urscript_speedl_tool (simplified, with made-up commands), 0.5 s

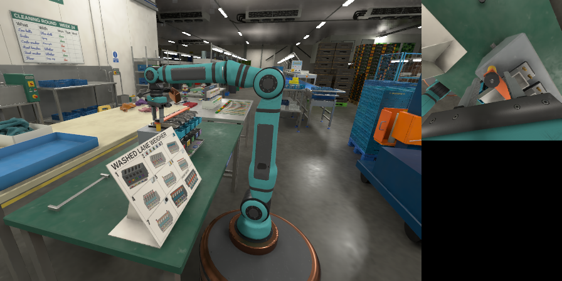R -274 268 1044, -1 100 0, -75 0 67, 53. Base. Camera 531, 1 34 94, 100 -2 0

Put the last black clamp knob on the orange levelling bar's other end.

speedl(in_tool([0.018, 0.000, -0.041, 0.00, 0.00, -0.07]), a=5)
rq_move(133)
set_base([0.000, 0.000, 0.000])
